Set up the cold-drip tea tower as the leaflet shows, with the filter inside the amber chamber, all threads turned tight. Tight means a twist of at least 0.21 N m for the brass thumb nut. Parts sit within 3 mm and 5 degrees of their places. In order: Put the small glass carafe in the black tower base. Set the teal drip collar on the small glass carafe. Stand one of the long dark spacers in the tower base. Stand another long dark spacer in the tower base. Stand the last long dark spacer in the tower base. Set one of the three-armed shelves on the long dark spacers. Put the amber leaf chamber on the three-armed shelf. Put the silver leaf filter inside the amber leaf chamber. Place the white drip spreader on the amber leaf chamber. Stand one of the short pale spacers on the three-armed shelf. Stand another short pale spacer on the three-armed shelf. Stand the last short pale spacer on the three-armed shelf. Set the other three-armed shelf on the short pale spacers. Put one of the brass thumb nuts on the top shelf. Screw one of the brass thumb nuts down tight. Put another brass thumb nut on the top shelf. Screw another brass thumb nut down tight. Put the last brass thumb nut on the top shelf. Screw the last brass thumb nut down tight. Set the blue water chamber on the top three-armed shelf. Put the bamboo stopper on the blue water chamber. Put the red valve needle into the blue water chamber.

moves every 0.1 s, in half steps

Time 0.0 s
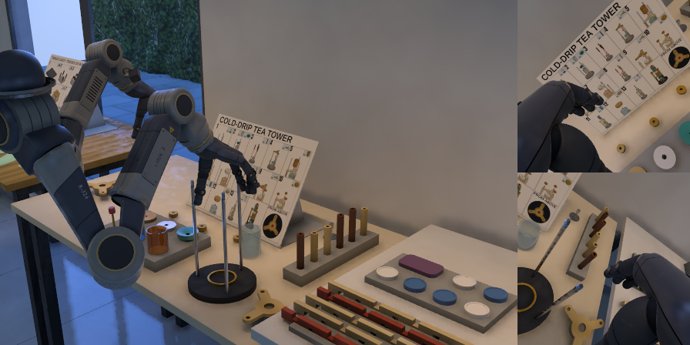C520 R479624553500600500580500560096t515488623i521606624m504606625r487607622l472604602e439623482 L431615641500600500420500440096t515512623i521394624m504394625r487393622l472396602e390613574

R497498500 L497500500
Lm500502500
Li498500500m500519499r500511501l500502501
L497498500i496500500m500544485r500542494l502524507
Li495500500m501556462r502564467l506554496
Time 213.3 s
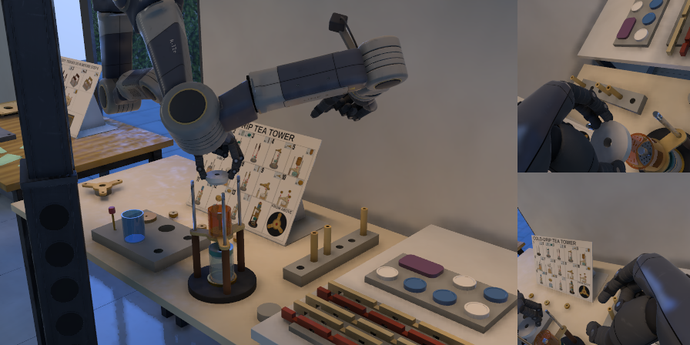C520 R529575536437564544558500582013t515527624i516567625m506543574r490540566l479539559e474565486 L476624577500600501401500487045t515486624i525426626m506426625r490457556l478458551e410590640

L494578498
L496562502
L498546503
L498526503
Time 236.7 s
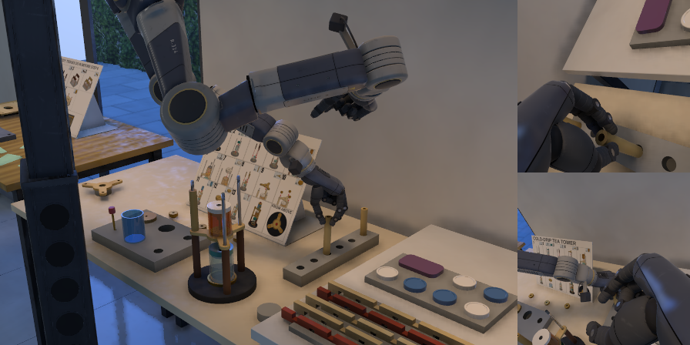C520 R529575536437564544558500582013t515527624i516567625m506543574r490540566l479539559e474565486 L540660601500600500400500499009t516465624i524443625m506440625r490459557l479460552e444584631

L465402494t500488496i499505498m500508497r500498499
L450406491t500486495m500509496l500499499
L436412486t500485495r500498499
L427418485499498502500i498506498m499510496l500499500
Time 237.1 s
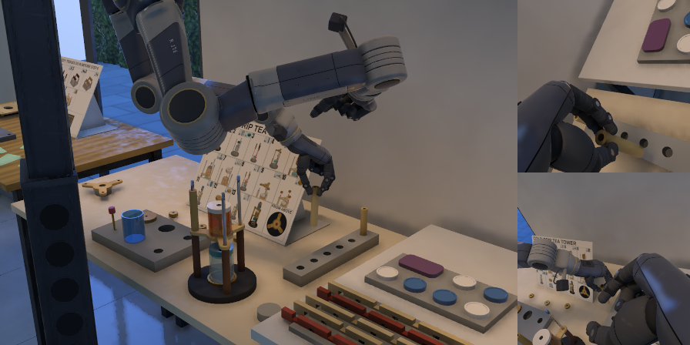C520 R529575536437564544558500582013t515527624i516567625m506543574r490540566l479539559e474565486 L530639599501600500400501499008t515465624i524444625m506440625r490457556l478458551e432588633

L424422483
L423424484
L423424484
L423422484
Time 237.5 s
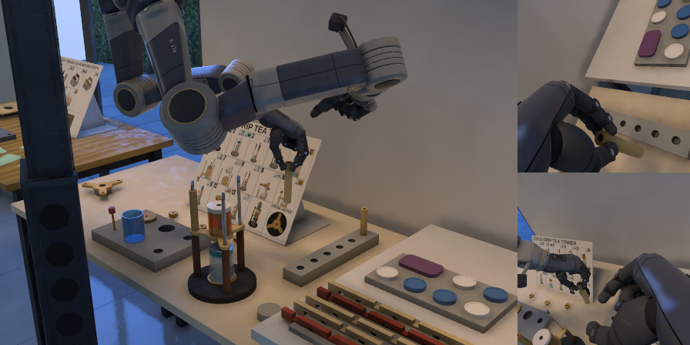C520 R529575536437564544558500582013t515527624i516567625m506543574r490540566l479539559e474565486 L514622596501600500400501498008t515465624i523444625m505440626r490457556l478458551e421590635

L423422484
L422424481
L426430484
L432438486
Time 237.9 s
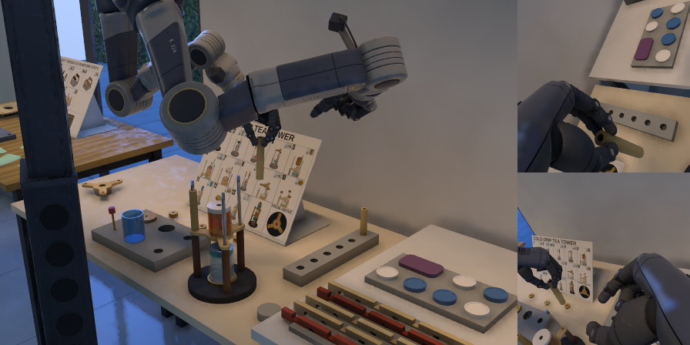C520 R529575536437564544558500582013t515527624i516567625m506543574r490540566l479539559e474565486 L497606592500600500400500498008t515465624i523444625m505440626r490457556l478458551e417591636

L445456488
L457482491
L472500495
L487502498500498500500m501511495
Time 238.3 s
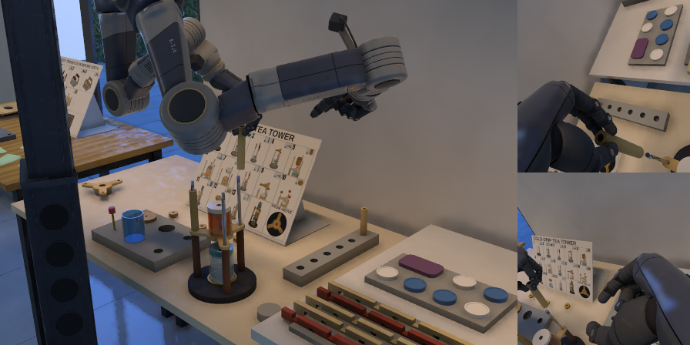C520 R529575536437564544558500582013t515527624i516567625m506543574r490540566l479539559e474565486 L488600590500600500400500498008t515465624i523444625m505440626r490457556l478458551e415591637

hold
hold
hold
L496500499501500498500
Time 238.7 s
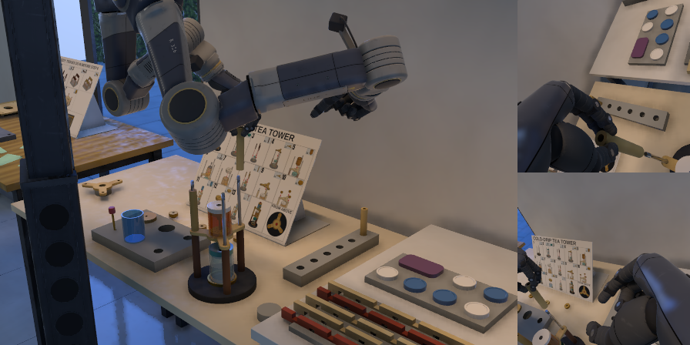C520 R529575536437564544558500582013t515527624i516567625m506543574r490540566l479539559e474565486 L488600590500600500400500497008t515465624i523445625m507440625r490457556l478458551e415591637

L492502494502500497500
L490504493505500496500
L490506493505500496500
L490506493503500495500
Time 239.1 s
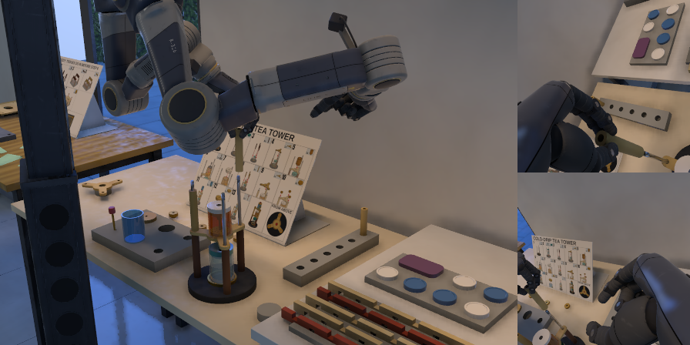C520 R529575536437564544558500582013t515527624i516567625m506543574r490540566l479539559e474565486 L487601588503600503400503497008t515465624i523445625m507440625r490457556l478458551e414591637

L492506494503500495500
L492508497
L496510499
L497510500i499504499
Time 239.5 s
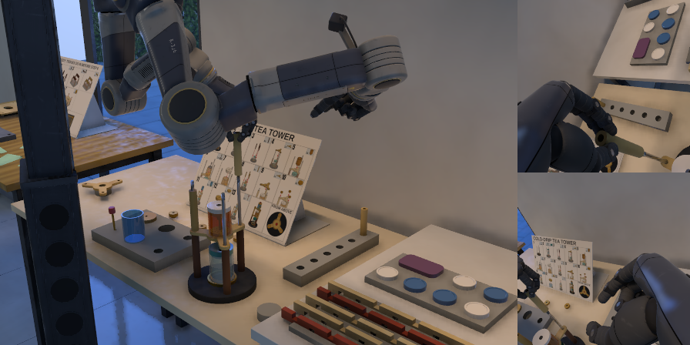C520 R529575536437564544558500582013t515527624i516567625m506543574r490540566l479539559e474565486 L486603587505600504400505497008t515465624i523445625m507440625r490457556l478458551e413591638

L497510500
L496510502
L496510502
L496508502
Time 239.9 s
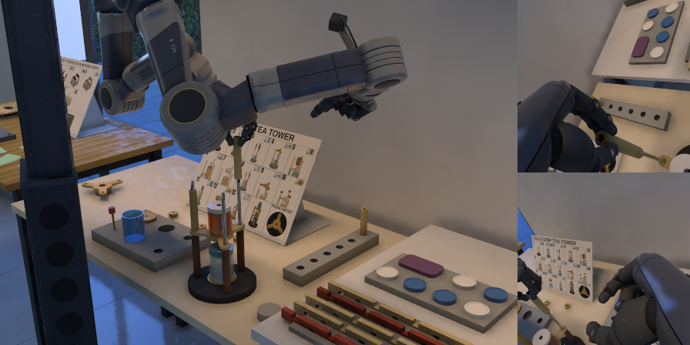C520 R529575536437564544558500582013t515527624i516567625m506543574r490540566l479539559e474565486 L486606587505600504400505497008t515465624i523444625m507440625r490457556l478458551e412591639

hold
hold
hold
L499518502
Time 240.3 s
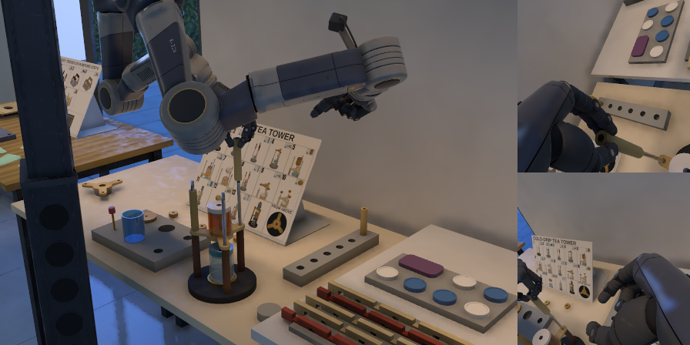C520 R529575536437564544558500582013t515527624i516567625m506543574r490540566l479539559e474565486 L486607587505600504400505497008t515465624i523444625m507440625r490457556l478458551e411591639

L499538502
L498554503
L496566502t499485495i500501499m498512494
L497566500
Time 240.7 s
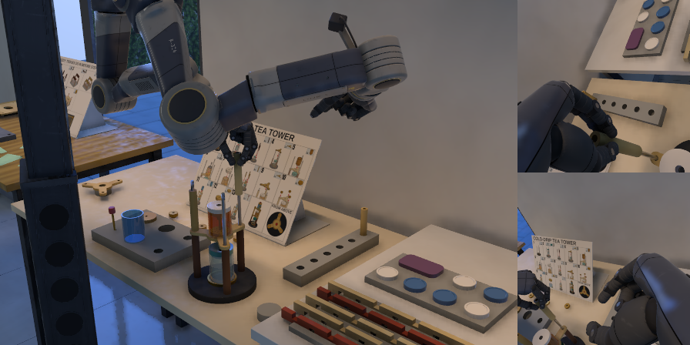C520 R529575536437564544558500582013t515527624i516567625m506543574r490540566l479539559e474565486 L486619587504600504400505497006t516464624i523447624m506440625r490457556l478458551e407590641

L496564502
L498556503498500499500
L498546503
L497534505
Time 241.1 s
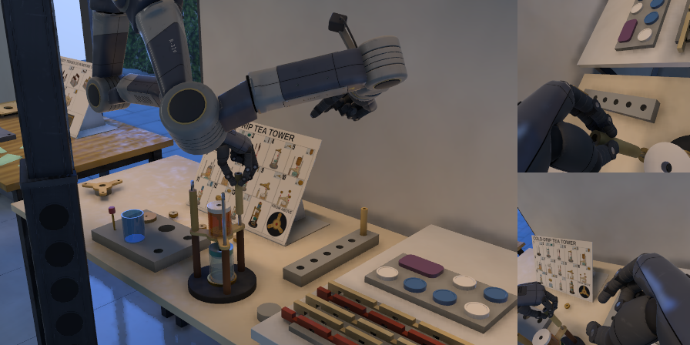C520 R529575536437564544558500582013t515527624i516567625m506543574r490540566l479539559e474565486 L486630587505600504400505497005t517463624i523447624m505440625r490457556l478458551e403590642

L497526505t497487495i500500501
L498522503
L498516503500500500500
L499508504t495487495i500501499m500513493
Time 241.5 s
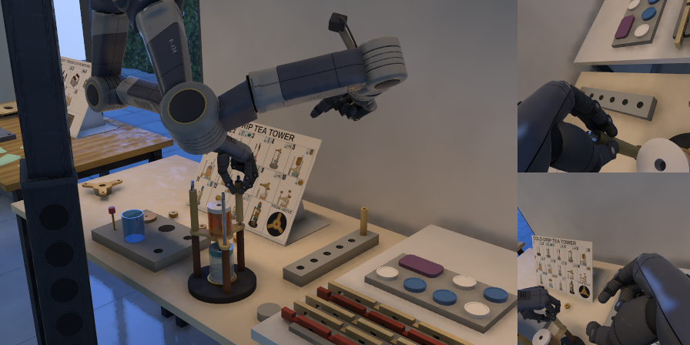C520 R529575536437564544558500582013t515527624i516567625m506543574r490540566l479539559e474565486 L486635587505600504400505498005t517463624i523446625m505440625r490457556l478458551e402590642

hold
hold
hold
hold
L497502505
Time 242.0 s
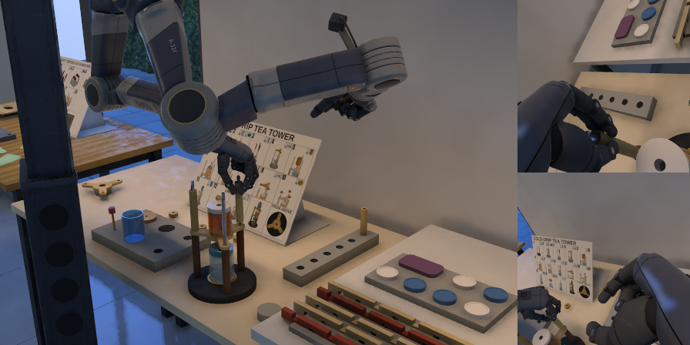C520 R529575536437564544558500582013t515527624i516567625m506543574r490540566l479539559e474565486 L486635587505600503400505498005t517464624i523447624m505440625r490457556l478458551e402590642

L497506505t494487495i500499500m500513494
L498508503
L498508503
Lt495488495i499505498m500512494
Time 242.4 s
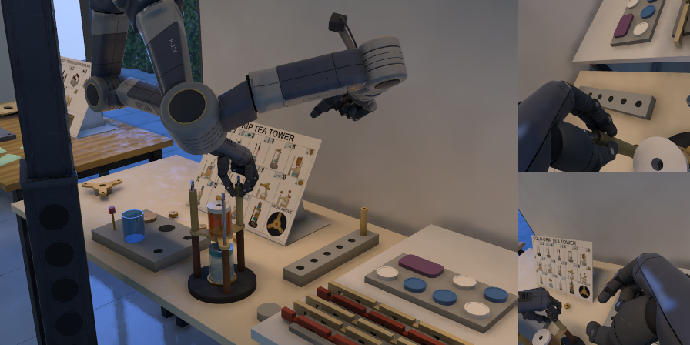C520 R529575536437564544558500582013t515527624i516567625m506543574r490540566l479539559e474565486 L486637587505600503400505497006t516464624i523446624m506440625r490457556l478458551e402590642

hold
L498500506
Li499502500m499513494
hold
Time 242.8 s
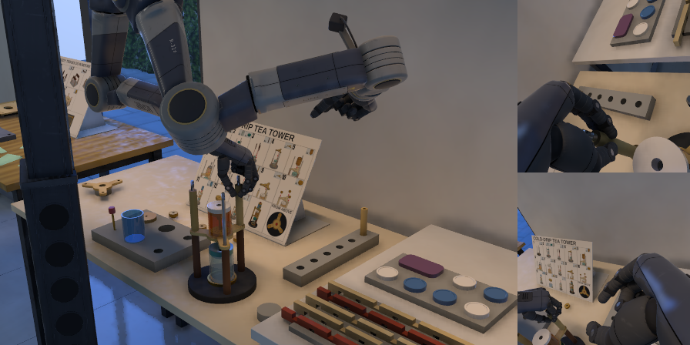C520 R529575536437564544558500582013t515527624i516567625m506543574r490540566l479539559e474565486 L486637587505600503400505498006t515464623i523449623m506440625r490457556l478458551e402590642

Rt499496501i500506501m500500504
Rt499484502i501516502m499504521
Rt500471501i505530501m498525543
Rt500467498i504529499m499550546
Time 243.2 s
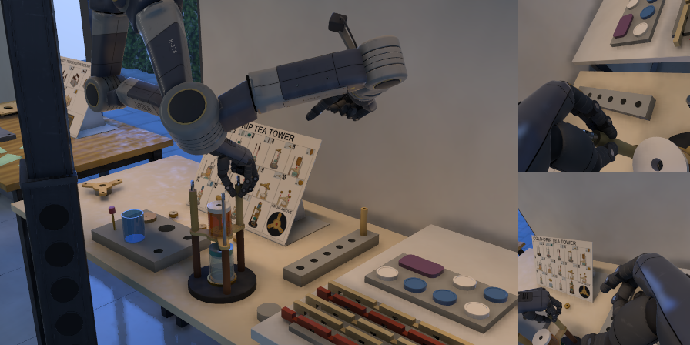C520 R529575536437564544558500582050t515507626i518590628m505554607r490540566l479539559e474565486 L486637587505600503400505498006t515464623i522448624m506440625r490457556l478458551e402590642

Rt501475497i506522497m501558529
Ri505511497m502537509
Rm502520500
hold
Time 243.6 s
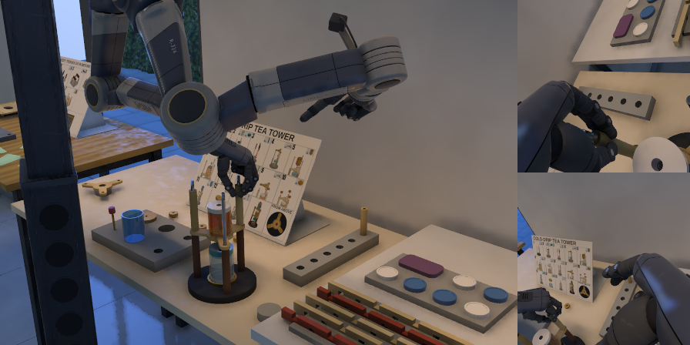C520 R529575536437564544558500582096t515488623i524604625m506604626r490540566l479539559e474565486 L486637587505600503400505498006t515464623i522448624m506440625r490457556l478458551e402590642

L498500503500500500500
hold
L498498503
hold
Lt497489496i500501499m500511495
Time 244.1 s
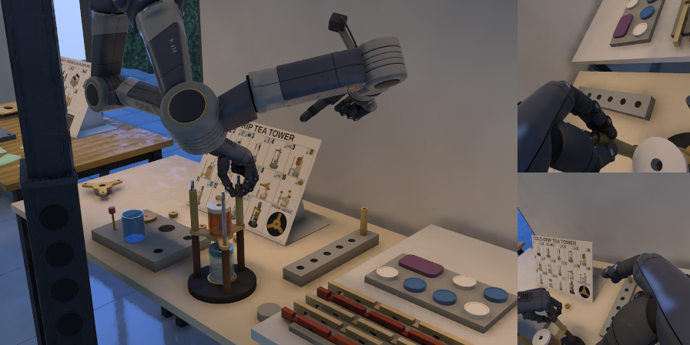C520 R529575536437564544558500582096t515488623i524603625m507606626r490540566l479539559e474565486 L486637587505600503400505498006t514465623i522449624m506440625r490457556l478458551e402590642

Lt499495499i500501500m500505498
L498498506t500501500i500499500m500499500
Lt500502500i500498500m499498500
L497500505t500503500i500496500m500497500
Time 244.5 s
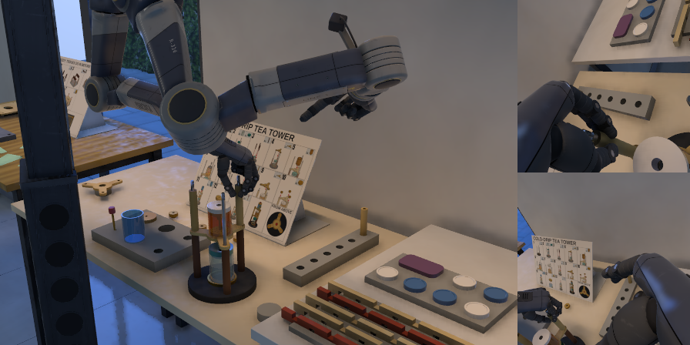C520 R529575536437564544558500582096t515488623i524603625m507606626r490540566l479539559e474565486 L486637587505600503400505498009t515466624i522448624m506438625r490457556l478458551e402590642

Lt500504500i500496500m500496500
L498498503t500506500i501488501m500494500r500502504l501502502
Li501486501m500496500l500501503
Li501488501m500499500r500502507l501502505
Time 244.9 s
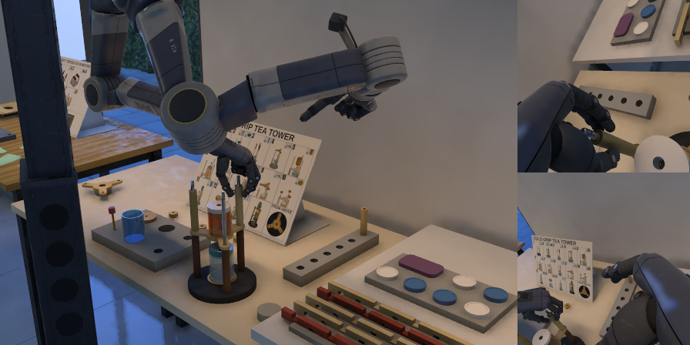C520 R529575536437564544558500582096t515488623i524603625m507606626r490540566l479539559e474565486 L486637588505600503400505497023t515472624i523436625m506432625r490458558l478459553e402590642

Li500496501r500500504l500501503
Lr500500504l501502503
Lt500501501r500500502l501501503
L499496502i500501500r500500502
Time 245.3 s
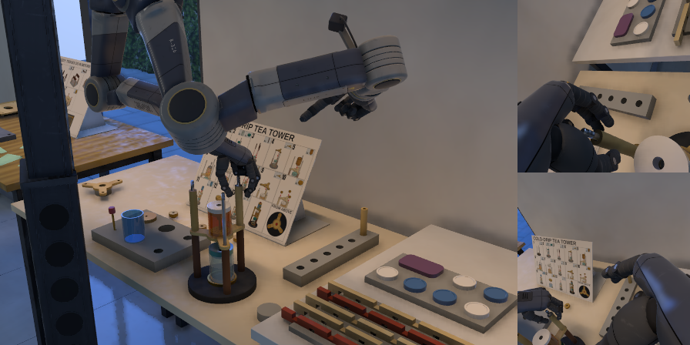C520 R529575536437564544558500582096t515488623i524603625m507606626r490540566l479539559e474565486 L486637588505600503400505498026t514474624i523432626m506433625r490459564l479461557e402590642

L498478503r500500502l500500502
L497454505497498500500
L498432513490498500500r500501501l500500501
L497416528480498500500r500501501
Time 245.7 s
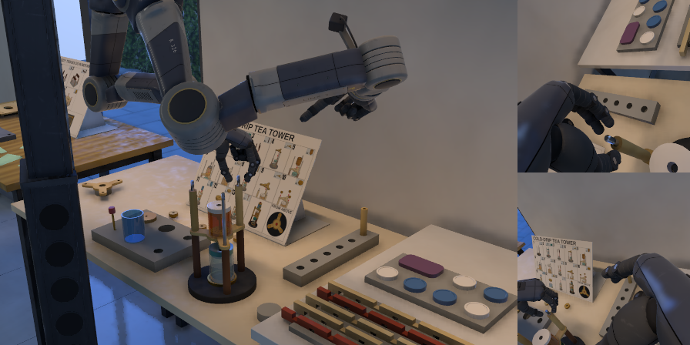C520 R529575536437564544558500582096t515488623i524603625m507606626r490540566l479539559e474565486 L486625589505600498400505496026t514474625i523433626m506433625r490459566l479461559e401589642

L498414548474496501500
L499420563470496501500
L500430576468496500500
L500438586467494498500
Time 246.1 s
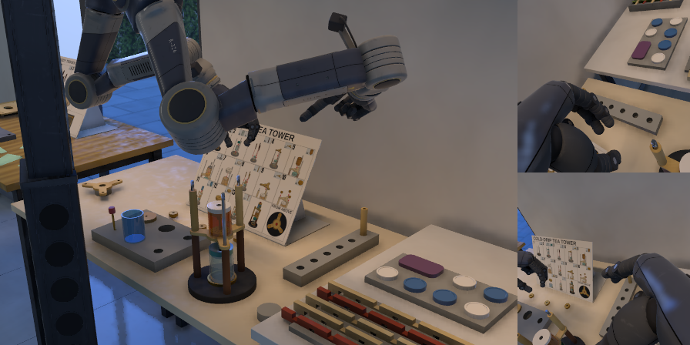C520 R529575536437564544558500582096t515488623i524603625m507606626r490540566l479539559e474565486 L487608603505597476400503492026t514474625i523433626m506433625r490460566l479461559e391587642

L502442587467494498500
L500442586466494500500
L500442586464496499500
L500442586465496497500
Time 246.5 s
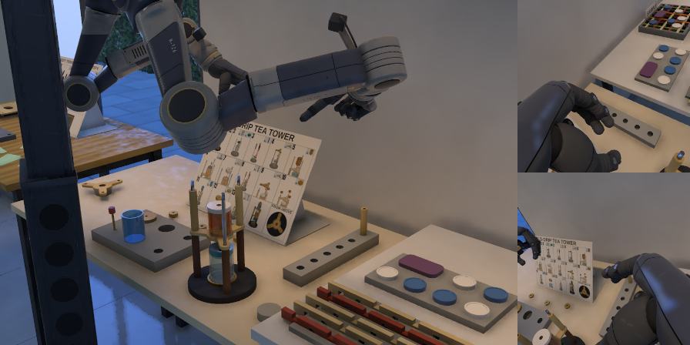C520 R529575536437564544558500582096t515488623i524603625m507606626r490540566l479539559e474565486 L487596621507587452401501487026t514474625i523433626m506433625r490460566l479461559e387586636

L500444586465496497500
L500444586465496497500
L498442585468498497500
L500442583471498496500
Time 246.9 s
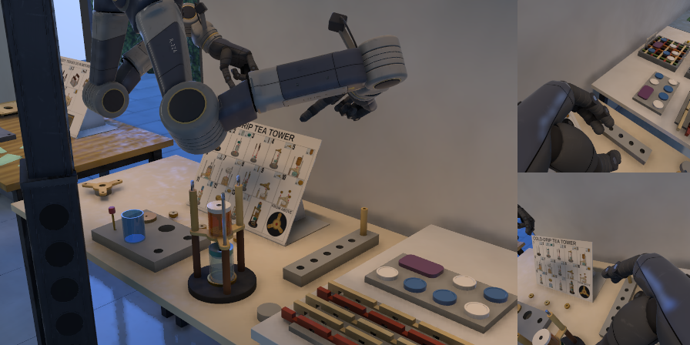C520 R529575536437564544558500582096t515488623i524603625m507606626r490540566l479539559e474565486 L488582639512573432401501484026t514474625i523433626m506433625r490460566l479461559e403590632

L499450573477498498500
L499460560481500499500
L498476538
L498490513497500500500
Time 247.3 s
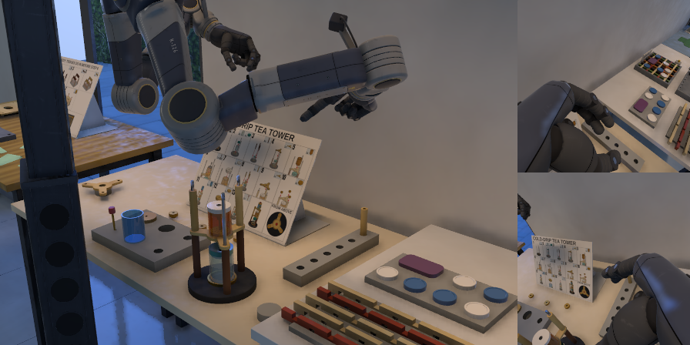C520 R529575536437564544558500582096t515488623i524603625m507606626r490540566l479539559e474565486 L488575650513565425401500484026t514474625i523433626m506433625r490460566l479461559e421590636

hold
hold
L497502500
hold
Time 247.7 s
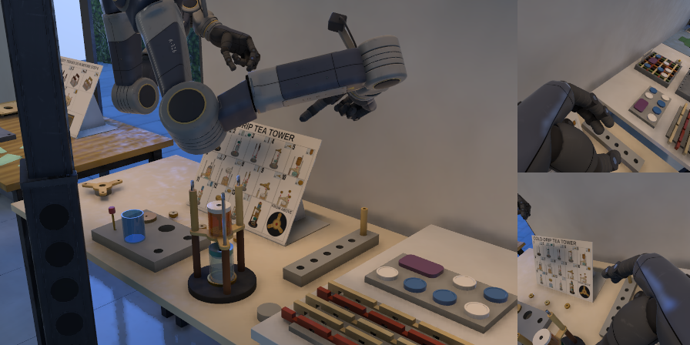C520 R529575536437564544558500582096t515488623i524603625m507606626r490540566l479539559e474565486 L488575650513565425401500483026t514474625i523433626m506433625r490460566l479461559e421590636

R498502503 L499502502
R498512503e502512501 L497512500e503514500
R497528500e503530500 L496530502e503530500
R497542500e502542501 L496544502e498542499
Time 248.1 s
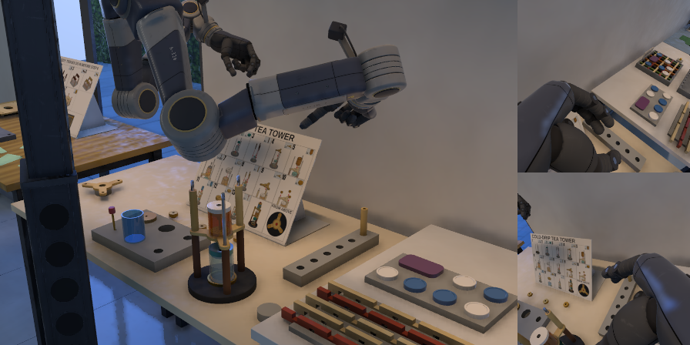C520 R529580536437564544558500582096t515488623i524603625m507606626r490540566l479539559e474568486 L488580650513565425401500483026t514474625i523433626m506433625r490460566l479461559e421593635

R497550500e500544503 L497550500e494542498
R497546500e499542502 L497546500e497542498
R497540500e500540500 L497540500e500540500
R497538500e502540501 L497538500e502540501
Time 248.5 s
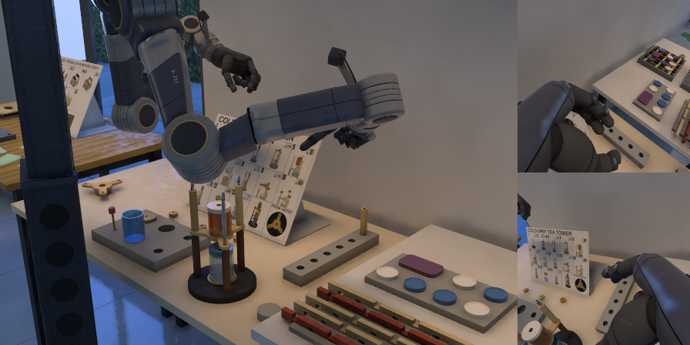C520 R529590536437564544558500582096t515488623i524603625m507606626r490540566l479539559e474577487 L488590650513565425401500483026t514474625i523433626m506433625r490460566l479461559e420602635

R496534502e503538500 L497534500e506540502
R496520502e502530497 L499522502e512534504
L499506502e510516503
hold
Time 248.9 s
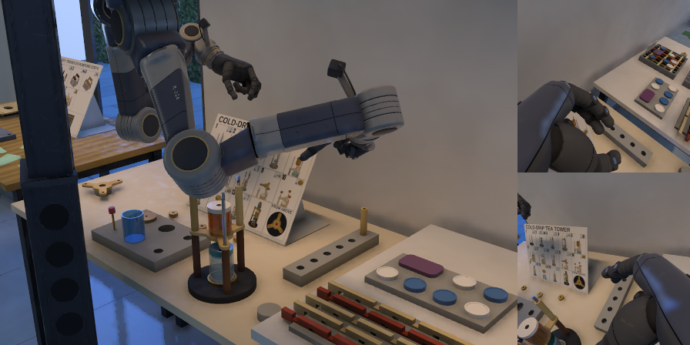C520 R529594536437564544558500582096t515488623i524603625m507606626r490540566l479539559e474584486 L488594650513565425401500483026t514474625i523433626m506433625r490460566l479461559e422609636

hold
hold
hold
R507512522498502496500t500507501i500493500m500493499
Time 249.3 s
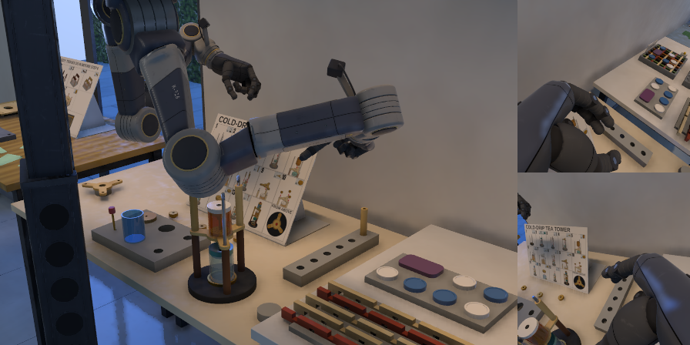C520 R529594537438565544558500581096t515488623i524603625m507606626r490540566l479539559e474583486 L488594650513565425401500483026t514474625i523433626m506433625r490460566l479461559e421609635

R515526545496504492500t500511501i500489500m500488499 L497500500
R521538567491504489500t500514501i500489500m500488500
R525546579488506486500t499513500i500490499m500487500
R526550585487508484500t499512500i500488500m500487501
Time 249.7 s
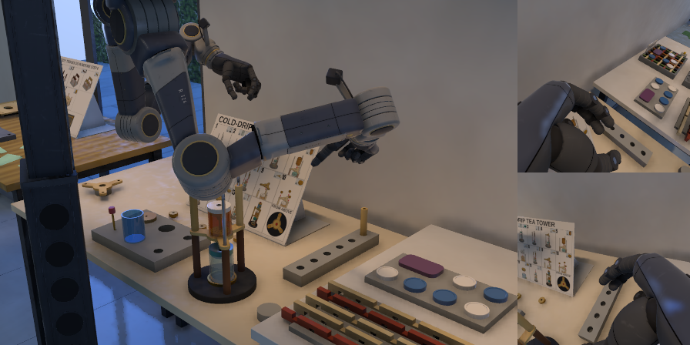C520 R535604551445573542561501579070t515504624i524589625m507590625r490540566l479539559e476587491 L488594650513565425401500483026t514474625i523433626m506433625r490460566l479461559e421609635

R526550585487510481500t500513500i500487500m500488500e510516524
R527550583485510480500t500513500i500487500m500488500
R527550583483510478500t500511500i500489500m500488500
R527550586482510480500t500509500i500495500m500495500
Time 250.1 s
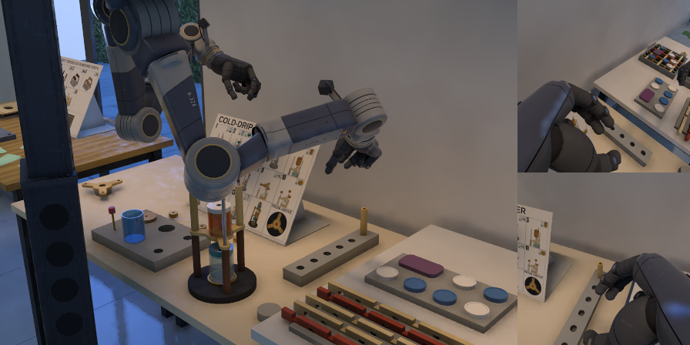C520 R542616569459584536566500575041t515518624i524573625m507575625r490540566l479539559e479590497 L488594650513565425401500483026t514474625i523433626m506433625r490460566l479461559e421609636

R527552586482510480500t500502500i500496500m500495500
R527552586482510477500t500502500m500497500
R527552586482512477500
R527552586481512479500t501509498i499495499m500495498r500500498l500501498e538498539
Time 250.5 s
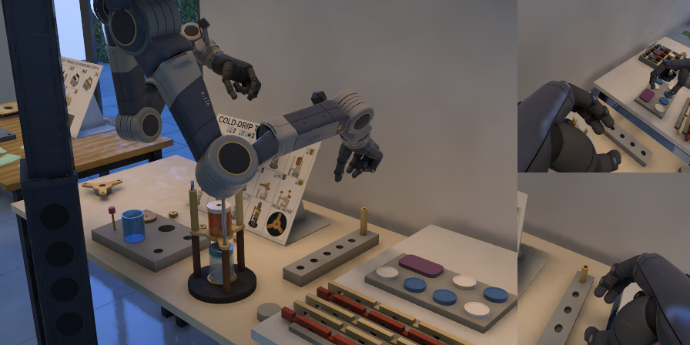C520 R549628588474593526571500570035t515521624i524571625m507571625r490540566l479539559e484592505 L488594650513565425401500483026t514474625i523433626m506433625r490460566l479461559e421609636

R527552586481510482500t500503500i500499500m500498500r499500500l501500500e545492544
R528552584481510482500t500499500i500501500m500501500r500500501e547492555
R527552586481510482500t500496501r500500501l500500501e546492567
R529552587481510482500e544488576
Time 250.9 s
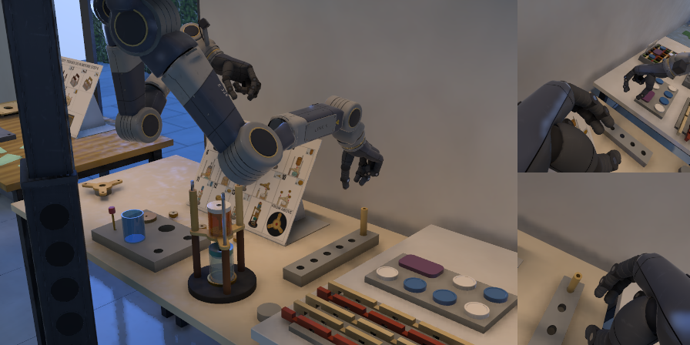C520 R556640606488598513576501565034t515523624i524571625m507571625r490540566l479539559e495590517 L488594650513565425401500483026t514474625i523433626m506433625r490460566l479461559e421609636

R528552584483510483500e543484585
R528554581484510484500
R525552575488508486500
R521548557490506490500
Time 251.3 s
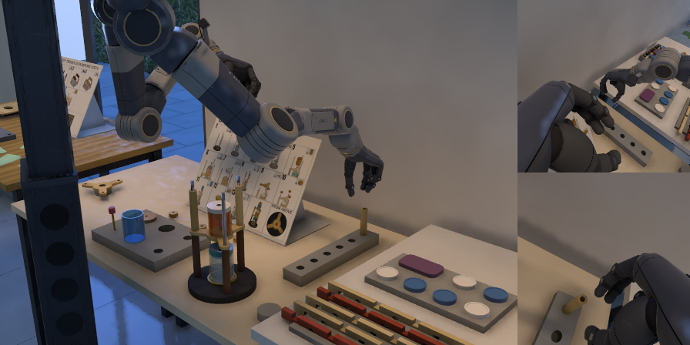C520 R562652623498600502579501561034t515522624i524571625m507572625r490540566l478539559e502586536 L488594650513565425401500483026t514474625i523433626m506433625r490460566l479461559e421609635

R513544536493504493500
R507524517
hold
R501498496
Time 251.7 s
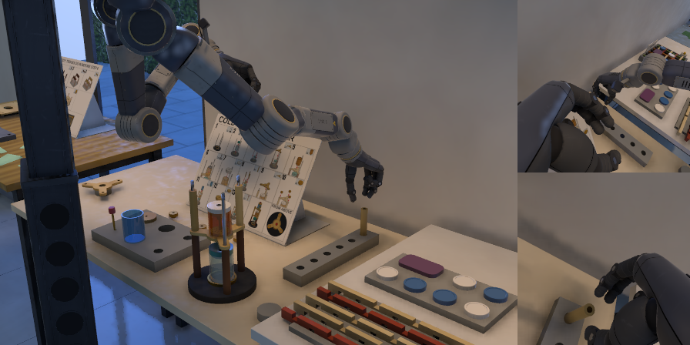C520 R563656626500600500580500560034t515522624i524571625m507572625r490540566l478539559e503585545 L488594650513565425401500483026t514474625i523433626m506433625r490460566l479461559e421609635

hold
hold
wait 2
R500500497
hold
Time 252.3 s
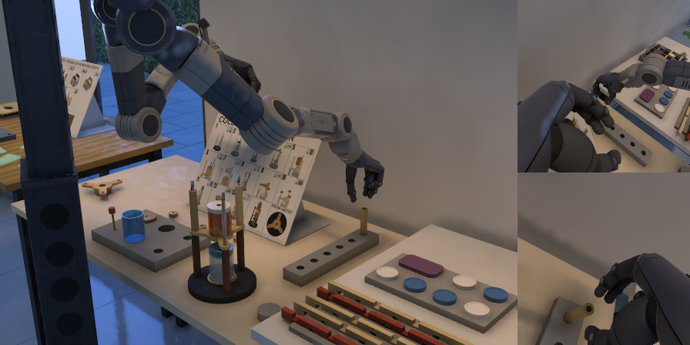C520 R564656626500600500580500560034t515522624i524571625m507572625r490540566l478539559e503585545 L488594650513565425401500483026t514474625i523433626m506433625r490460566l479461559e421609635

hold
hold
R507514505
R513532509
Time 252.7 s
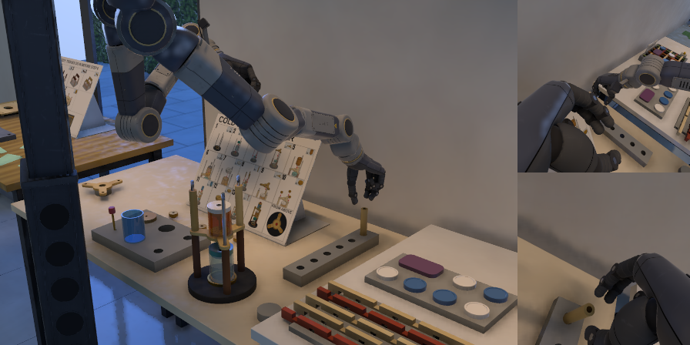C520 R565659627500600500580500560034t515522624i524571625m507572625r490540566l478539559e503585546 L488594650513565425401500483026t514474625i523433626m506433625r490460566l479461559e421609635

R511538508
R505536503
R499532502
R498524499
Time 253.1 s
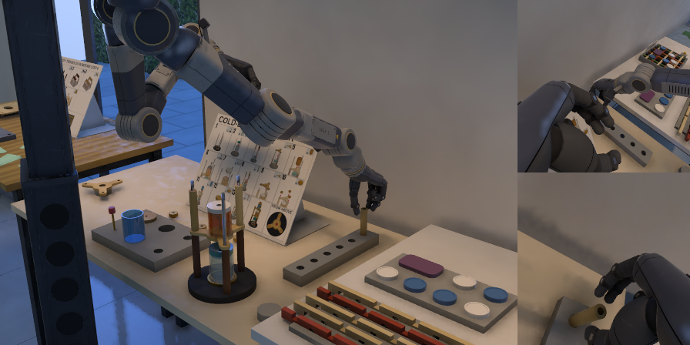C520 R566667628500600500580500560034t515522624i524571625m507572625r490540566l478539559e502584554 L488594650513565425401500483026t514474625i523433626m506433625r490460566l479461559e421609635

R497512498
hold
hold
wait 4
R497496498
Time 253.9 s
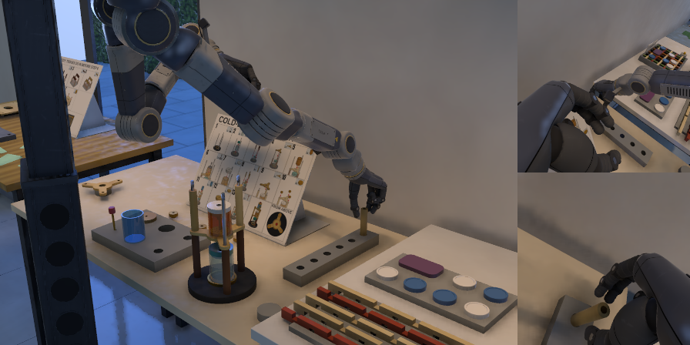C520 R566668628500600500580500560034t515522624i524571625m507572625r490540566l478539559e502584555 L488594650513565425401500483026t514474625i523433626m506433625r490460566l479461559e421609635

hold
hold
hold
Rt500506500i500496500m500495500
hold
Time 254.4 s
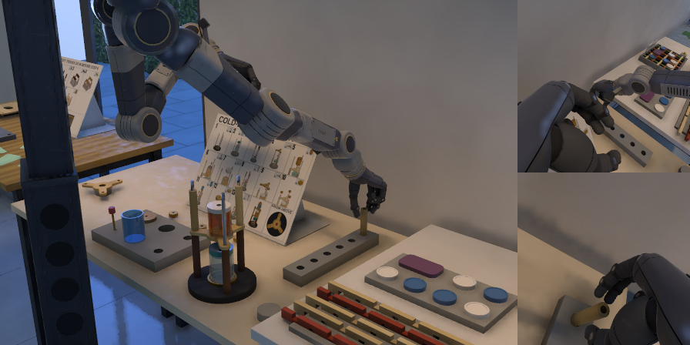C520 R566668628500600500580500560030t515525624i524569625m507570625r490540566l478539559e502584555 L488594650513565425401500483026t514474625i523433626m506433625r490460566l479461559e421609635

Ri500496500
Rt500505500i500496500m500495500
Rt500504500i500496500
Rt500504500i500496500m500495500
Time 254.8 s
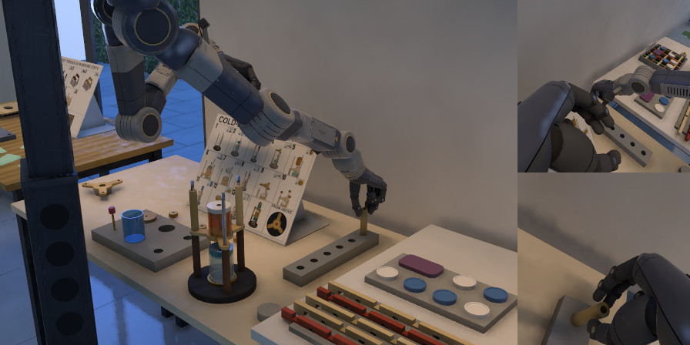C520 R566668628500600500580500560018t516530624i524564625m507564625r490540566l478539559e502584555 L488594650513565425401500483026t514474625i523433626m506433625r490460566l479461559e421609635

Rt500504500i500496500m500495500
Rt499504500i500496500m500495500
Rt499504500i500496500m500495500
Rt499500500i500496500m499500500
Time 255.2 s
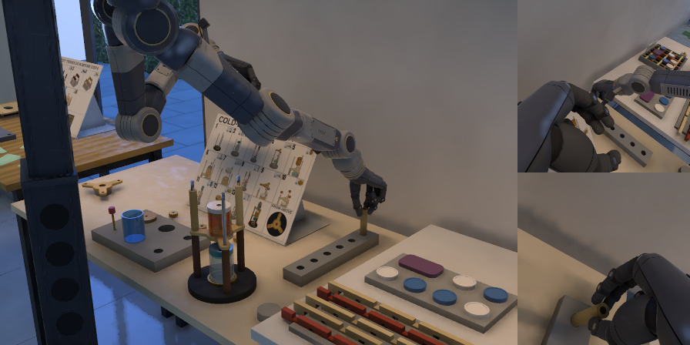C520 R566668628500600500580500560012t515533625i524560625m507560626r490540566l478539559e502584555 L488594650513565425401500483026t514474625i523433626m506433625r490460566l479461559e421609635

Ri500496500
Rt500500499i500495500m500501499
Rt501507498i500499499m500497499
Rt501513497i499498499m500494498r500500497l501500498
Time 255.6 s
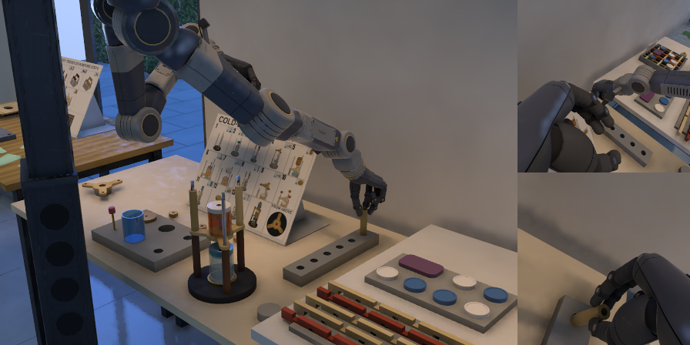C520 R566668628500600500580500560011t515533624i524557625m506560625r490540566l478539559e502584555 L488594650513565425401500483026t514474625i523433626m506433625r490460566l479461559e421609635

Rt501511498i499499499
R497498498t501510497i499497499m500494498r500500497l501500497
Rt501511496i499495498m500493497r500500497
Rt501512496m500492497r500500497l501500498
